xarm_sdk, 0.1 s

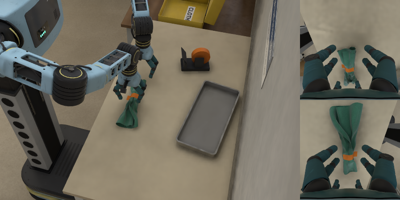R 417 -7 70, 0 0 -100, -100 -6 0, 56, tips 18 -37 131, 19 35 131, -19 36 131, -19 -36 132. L 420 143 58, 0 -12 -99, 100 3 0, 65, tips 19 41 131, 19 -40 131, -19 -41 131, -19 41 131. Base. Camera 750 -859 1145, -18 61 -77, 96 28 0
right.set_servo_cartesian([416.7, -6.6, 69.9, 179.8, -0.1, -86.7])
right.set_gripper_position(426)
right.move_thumb(18.2, -36.7, 131.3)
right.move_index(18.6, 35.5, 131.3)
right.move_middle(-18.6, 35.5, 131.4)
right.move_ring(-18.6, -35.7, 131.7)
left.set_servo_cartesian([419.5, 142.9, 57.8, 179.9, 6.7, 91.6])
left.set_gripper_position(495)
left.move_thumb(18.9, 40.9, 131.0)
left.move_index(18.6, -40.3, 131.1)
left.move_middle(-18.6, -40.6, 131.2)
left.move_ring(-18.6, 40.7, 130.9)
base.move(0.0, 0.0, 0.0)

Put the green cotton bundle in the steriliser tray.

right.set_servo_cartesian([418.7, 2.5, 68.8, 180.0, -0.1, -87.6])
right.set_gripper_position(467)
right.move_thumb(18.1, -38.7, 131.2)
right.move_index(18.6, 38.9, 131.0)
right.move_middle(-18.6, 39.1, 131.1)
right.move_ring(-18.6, -39.4, 131.4)
left.set_servo_cartesian([413.8, 124.6, 35.1, 179.8, 1.0, 90.1])
left.set_gripper_position(502)
left.move_thumb(18.9, 41.2, 131.0)
left.move_index(18.6, -40.8, 131.1)
left.move_middle(-18.6, -40.7, 131.2)
left.move_ring(-18.6, 41.4, 130.9)
base.move(0.0, -0.1, 0.0)
